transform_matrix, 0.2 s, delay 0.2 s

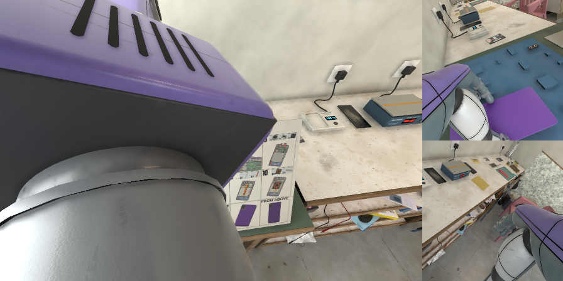R 355 -11 1254, 0 0 -100, 100 0 0, 96, tips 15 -12 123, 21 106 124, 4 106 125, -13 107 122. L 203 599 908, -6 -30 -95, -98 21 0, 37, tips 15 -10 124, 15 -81 125, 6 -44 66, -10 -42 59. Base. Head 70 50. Camera 75 73 1386, 22 61 -76, 94 -34 0
right matrix: -0.001 1.000 -0.001 0.355 1.000 0.001 0.002 -0.011 0.002 -0.001 -1.000 1.254; gripper: 0.096; thumb: 0.015 -0.012 0.123; index: 0.021 0.106 0.124; middle: 0.004 0.106 0.125; ring: -0.013 0.107 0.122
left matrix: -0.198 -0.978 -0.061 0.203 -0.931 0.207 -0.299 0.599 0.305 -0.003 -0.952 0.908; gripper: 0.037; thumb: 0.015 -0.010 0.124; index: 0.015 -0.081 0.125; middle: 0.006 -0.044 0.066; ring: -0.010 -0.042 0.059
base: 0.000 0.000 0.000
head: 1.226 0.867

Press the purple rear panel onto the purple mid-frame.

right matrix: -0.001 1.000 -0.001 0.355 1.000 0.001 0.002 -0.011 0.002 -0.001 -1.000 1.253
left matrix: -0.198 -0.978 -0.061 0.185 -0.931 0.207 -0.300 0.590 0.306 -0.003 -0.952 0.918; gripper: 0.022; thumb: 0.016 -0.016 0.124; index: 0.016 -0.075 0.125
